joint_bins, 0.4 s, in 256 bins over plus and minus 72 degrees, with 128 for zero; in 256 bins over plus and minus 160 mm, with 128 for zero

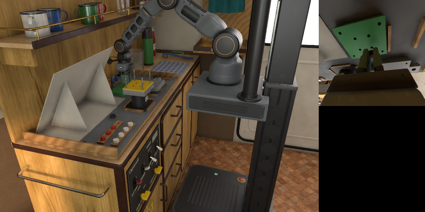R joints 2 49 89 0 43 -5, 572 -13 871, -1 0 -100, 5 -100 0, 11. Torso joints 537. Base. Camera -80 1121 1341, 34 -83 -44, -93 -37 -2

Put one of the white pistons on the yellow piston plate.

128 130 127 128 127 128 21 128 128 128 128
